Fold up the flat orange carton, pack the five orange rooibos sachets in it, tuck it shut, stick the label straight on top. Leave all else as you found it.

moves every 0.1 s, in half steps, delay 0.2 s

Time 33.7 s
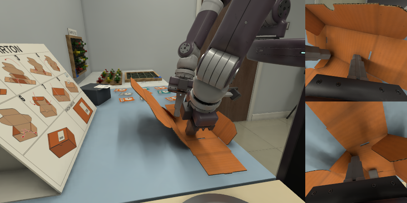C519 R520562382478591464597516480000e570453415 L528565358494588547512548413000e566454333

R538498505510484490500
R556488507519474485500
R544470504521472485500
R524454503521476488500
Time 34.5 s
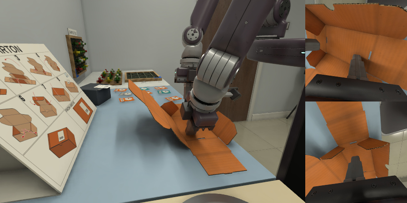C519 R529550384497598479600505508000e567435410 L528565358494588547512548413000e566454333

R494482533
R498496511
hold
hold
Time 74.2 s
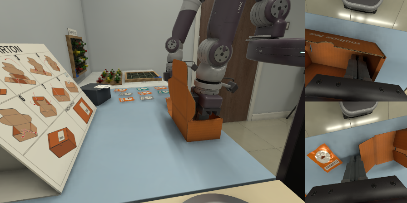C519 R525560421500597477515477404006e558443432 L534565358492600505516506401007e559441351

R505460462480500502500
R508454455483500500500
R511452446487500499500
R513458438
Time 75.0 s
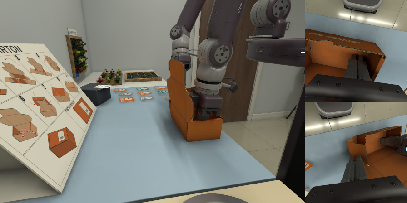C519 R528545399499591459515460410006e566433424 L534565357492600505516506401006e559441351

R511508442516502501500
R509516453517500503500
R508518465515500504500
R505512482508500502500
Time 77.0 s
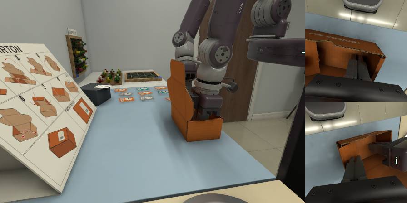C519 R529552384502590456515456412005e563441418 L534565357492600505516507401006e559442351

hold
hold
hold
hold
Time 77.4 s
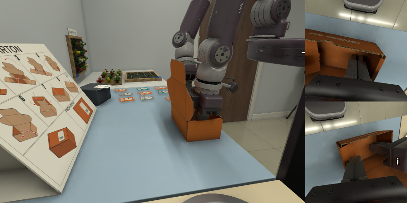C519 R529553384502590456515456411006e563442418 L534565357492600505516507401006e560441351

hold
R502504503504500502500
R503508505506500501500
R504508502
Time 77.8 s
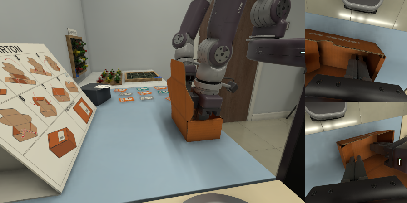C519 R529553384502590456515456411006e563442418 L534565357492600505516507401006e559441351

R504510499
R505514497
R505516497
hold
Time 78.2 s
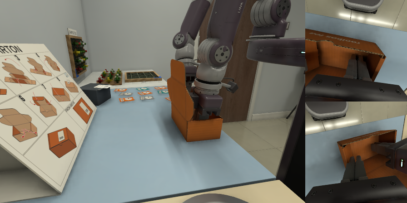C519 R529554384501591458516459410005e563442417 L534565358492600505516507401006e559442351

hold
hold
hold
hold
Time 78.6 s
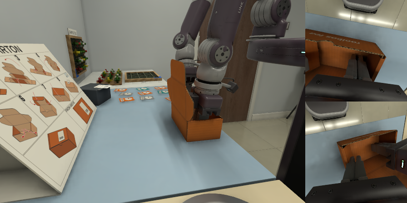C519 R529554384501591459516459410005e563442417 L534565358492600505516507401006e559442351

hold
hold
R503508501503502501500
R503506505513502501500
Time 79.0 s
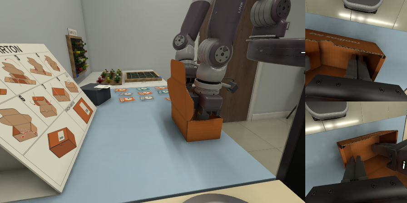C519 R529555383501591459516459410005e563443416 L534565358492600505516507401006e559442351

R504504509524500503500
R504506512537500504500
R503510515546502507500
R503510515549502507500
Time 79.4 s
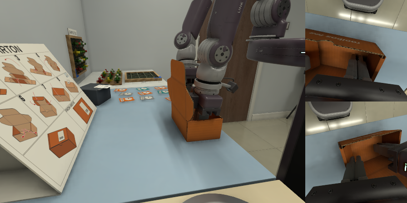C519 R529555384500596470515471406005e562439411 L534565358492600505516507401006e560442351

R501508512545500508500
R497504507527500508500
hold
hold
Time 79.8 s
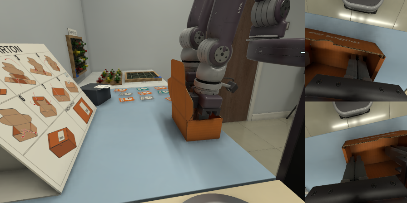C519 R529557387496600500516500401006e560437401 L534565358492600506516507401006e560441351

hold
R498504501
R500506500
R500510500
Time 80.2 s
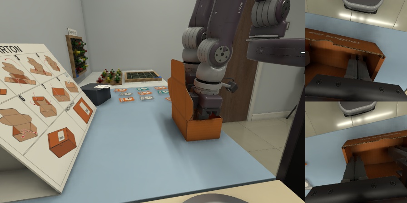C519 R529557387494600503515504401006e561437400 L534565358492600506516507401006e559442351

R499512503
R499510503
hold
hold
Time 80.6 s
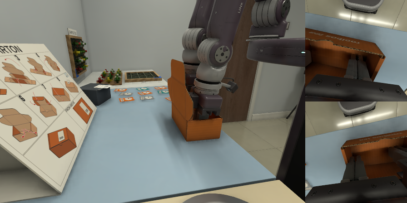C519 R529557387494600504515505401006e560438399 L534565358492600506516507401006e559442351

R504472495492500498500 L503464501
R506436491482500498500 L506418498
R508426504483498500500 L509394489
R511444526492492498500 L521404474
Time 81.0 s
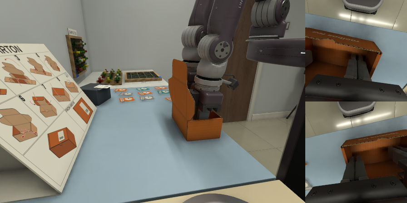C519 R529551386495600498515499401006e562432402 L533557358492600506516507401006e563434350

R506472554498484497500 L528428446497500499500
R500498578502476496500 L533456421496500498500
R500516595505472497500 L538476403496500498500
R502522601506472498500 L542488395494500499500
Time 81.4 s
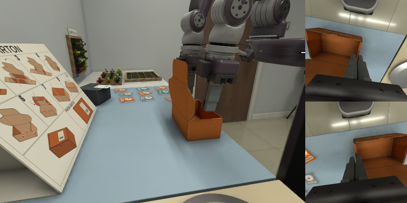C519 R531544397497600494526495404006e564426411 L539541347492600505516506401006e572420343

R504526604509470499500 L545492393494500499500
R504524597509472499500 L548494391494500499500
R504516563507482500500 L547496389494500499500
L547496389494500499500
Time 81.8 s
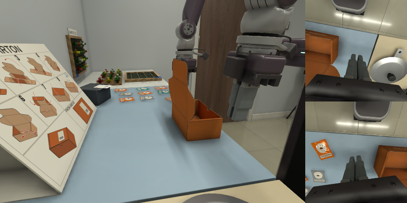C519 R531550418500600498546498411006e560428423 L548539325492600502515504401006e576416328

L548496391494500499500
L546496398494500499500
L530498435
L514500478496500498500
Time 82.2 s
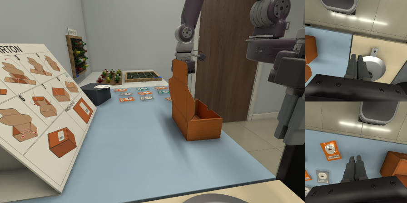C519 R531551421500600500549500413006e559429424 L557538302492600500515501401006e583415313

hold
L503500501
hold
hold
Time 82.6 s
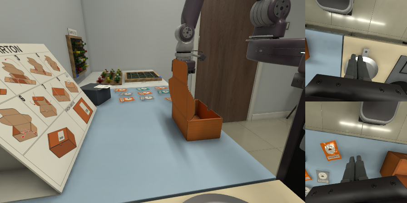C519 R531551421500600500549500413006e559429424 L558538299493600499515500401006e583415312

L504498499
L504498499
hold
hold
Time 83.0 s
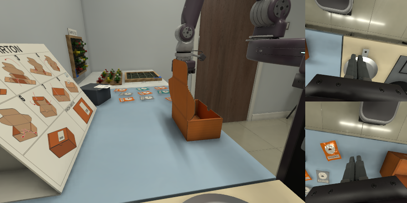C519 R531551421500600500549500413006e559429424 L558538299493600499515500401006e583415311

B500499500
B501490500
B503475500
B505462500
B505456500
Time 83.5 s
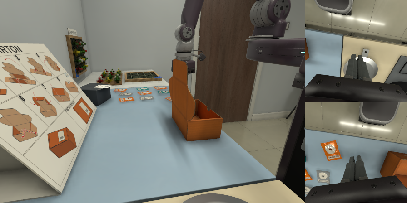C519 R531550422500600501549501413006e558429428 L558539301493600499515500401006e582415316

B505458500
B504469500
hold
hold
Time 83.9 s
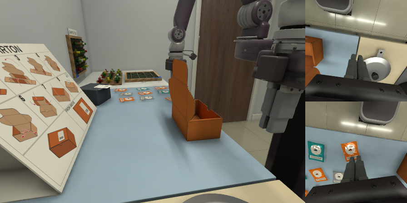C519 R525551442500600499548499413006e553429445 L552538320493600498515499401006e577415332

hold
hold
hold
hold
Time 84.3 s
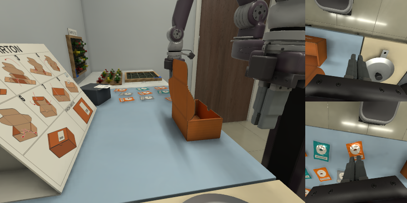C519 R525550441500600500549500413006e553429445 L552539319493600499515500401006e577415333

hold
hold
hold
hold
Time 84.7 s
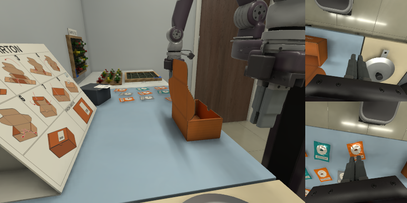C519 R525551442500600500549500413006e553429445 L552538321493600498515500401006e577415333

R501516502500500500540
R501534502500500500540
R500540500500500500540
R500540500500498500533
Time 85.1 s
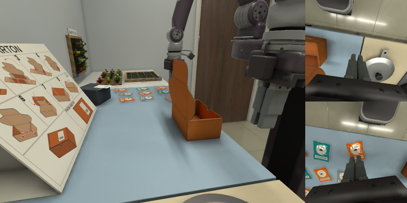C519 R525553442500600500549500413030e551432445 L552538320493600499515500401006e577415333

R502538499
R503536501
R501526502
R501514502
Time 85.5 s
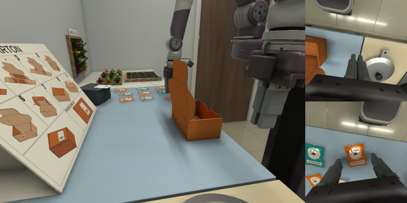C519 R525562442501600500549500413078e547439444 L552538320493600499515500401006e577415333

R500504500
hold
hold
hold
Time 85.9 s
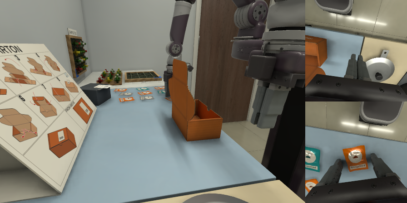C519 R525565442500600500549500413078e546441444 L552538320493600499515500401006e577415333

hold
R502500503
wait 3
R501498502500500500465
hold
hold
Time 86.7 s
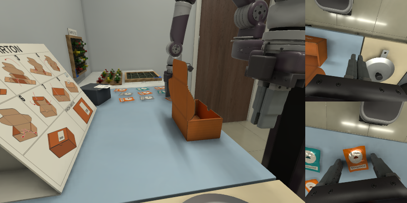C519 R525565442500600500549500413078e546441444 L552538320493600499515500401006e577415333

R502498499
hold
hold
R502476499
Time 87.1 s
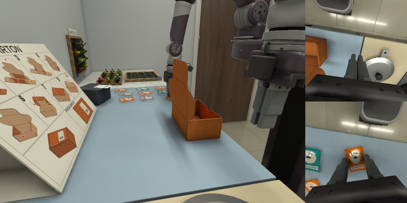C519 R525565442501600500549500413045e546441444 L552538320493600499515500401006e577415333

R502434496499502503500
R506412477499504503500
R511418449498508501500
R514432422498512501500
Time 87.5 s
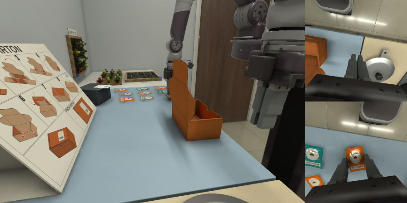C519 R525556441499600500548500413044e552432443 L552538320493600499515500401006e577415333

R516444404498514504500
R517456395498516504500
R517464391497516502500
R516472387495516503500
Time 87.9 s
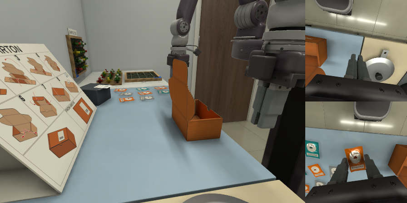C519 R527543423496600500540501409044e561423433 L552538320493600499515500401006e577415333

R518484385496518505500
R520498384496518505500
R519508387496516505500
R519514387496516505500
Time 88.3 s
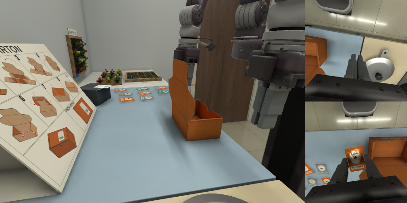C519 R530538399492600499528502404044e567423419 L552538320493600499515500401006e577415333

R518516385496518505500
R516514411495514503500
R509506457
hold
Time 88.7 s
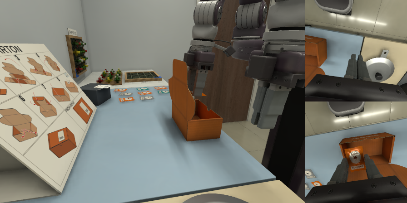C519 R533541375488599500516501401044e570430406 L552538320493600499515500401006e577415333

hold
hold
hold
R494526499
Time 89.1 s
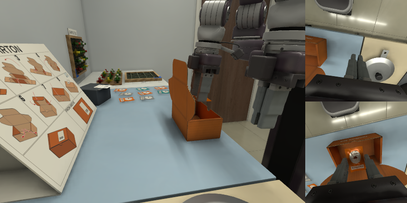C519 R533542372488599498515500401044e570431406 L552538320493600499515500401006e577415333

R487554499
R488566501
R491566501
R496566501
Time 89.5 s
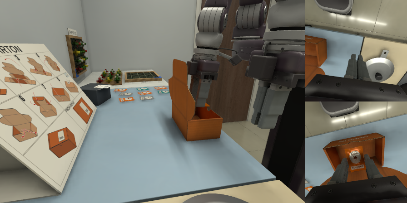C519 R532549371488599498515500401044e567438403 L552538320493600499515500401006e577415333

R498560501
R501536502
R501512502
hold
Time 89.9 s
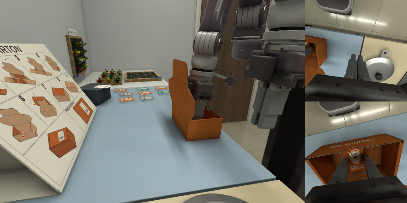C519 R531563372489599499515500401044e564448400 L552538320493600499515500401006e577415333

hold
R501498502500498500534
hold
hold
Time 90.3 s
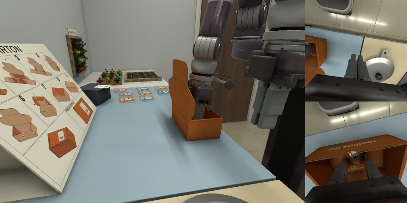C519 R531564371488599498515500401046e564448400 L552538320493600499515500401006e577415333

hold
R502470503
R505422504
R503394518
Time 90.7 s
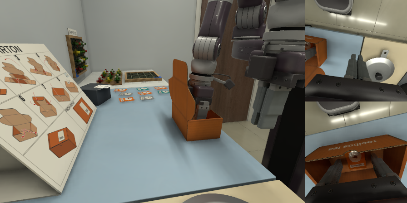C519 R531563371488599498515500401078e564446401 L552538320493600499515500401006e577415333

R497396538
R486412564500498500500
R477436589500496500500
R471452605502496499500
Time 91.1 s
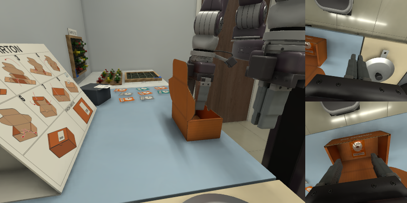C519 R530542377488599497516499401078e568428410 L552538320493600499515500401006e577415333

R471460613503496501500
R469464617503496501500
R466468616503496501500
R455476611503496501500
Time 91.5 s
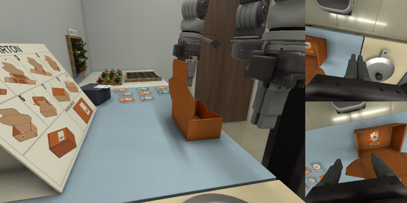C519 R524532399487599497519499402078e567419426 L552538320493600499515500401006e577415333

R443488603501496502500
R424506587501496502500
R407526569501496502500
R400540552503496501500
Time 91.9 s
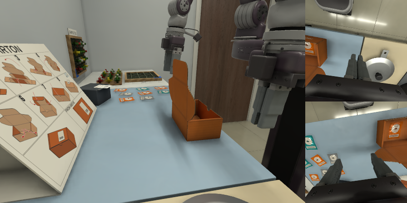C519 R513529421487599496523499403078e561418438 L552538320493600499515500401006e577415333

R396546543501496502500
R395548539501496502500
R394548537499496503500
R394550537501496504500
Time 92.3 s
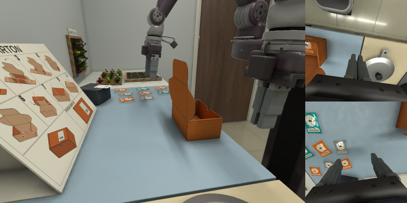C519 R491538432488599496526499403078e545434442 L552538320493600499515500401006e577415333

R394550537501496504500
R418538530501496504500
R461518515
hold
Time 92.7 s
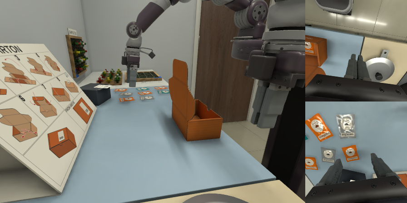C519 R469549440488599496529499404078e534456446 L552538320493600498515500401006e577415333

hold
hold
R503526505500494500500
R506552508500490500500
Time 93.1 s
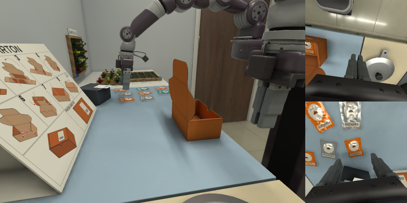C519 R466550441487599496529500404078e534457447 L552538320493600499515500401006e577415333

R504562509500492500500
R502558506
R501540502499498503500
R502518499
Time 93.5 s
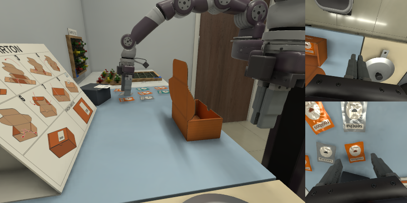C519 R467561443488599495535500406078e532467448 L552538320493600499515500401006e577415333

R502504499
R503500501500500500500
hold
hold
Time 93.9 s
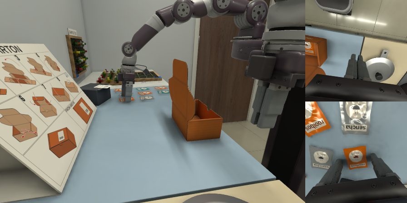C519 R467565442487599495535500406078e532469448 L552538320493600499515500401006e577415333

R501498502500500500465
hold
hold
hold
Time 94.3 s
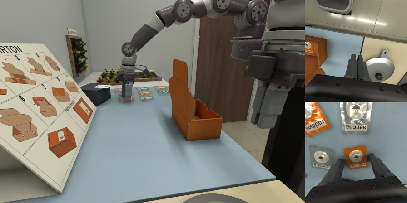C519 R466564443487599495535500406045e532469448 L552538320493600499515500401006e577415333

hold
hold
R507478500
R514438503
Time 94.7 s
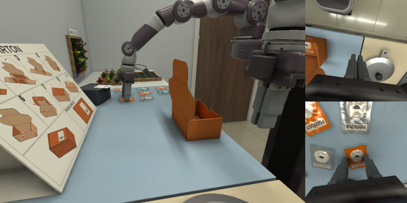C519 R466564443487599495535500406043e532469448 L552538320493600499515500401006e577415333

R533418506
R569434508500502500500
R596458509500504500500
R612478507501506497500
